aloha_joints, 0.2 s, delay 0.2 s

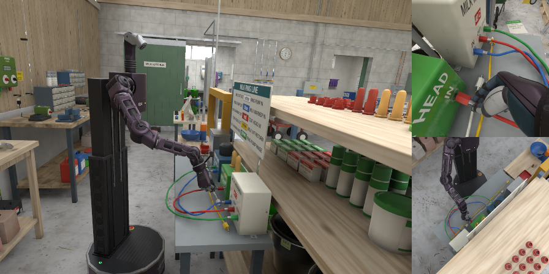R joints 43 32 -52 56 37 -49 116, 623 -255 906, 43 53 -73, 25 -85 -47, 3, tips 11 26 105, 19 40 104, 6 43 107, -8 34 52, -18 33 47. Torso joints 838. Base. Camera 798 -1326 1431, -20 95 -24, 97 22 6
[0.745, 0.565, -0.914, 0.981, 0.643, -0.847, 2.022, 0.03, 0.011, 0.026, 0.105, 0.019, 0.040, 0.104, 0.006, 0.043, 0.107, -0.008, 0.034, 0.052, -0.018, 0.033, 0.047, 0.838, 0.000, 0.000, 0.000]

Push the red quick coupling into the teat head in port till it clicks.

[0.804, 0.490, -0.914, 0.846, 0.665, -0.823, 1.963, 0.00, 0.013, 0.039, 0.102, 0.019, 0.040, 0.104, 0.005, 0.036, 0.104, -0.008, 0.034, 0.053, -0.018, 0.033, 0.048, 0.838, 0.000, 0.000, -0.001]
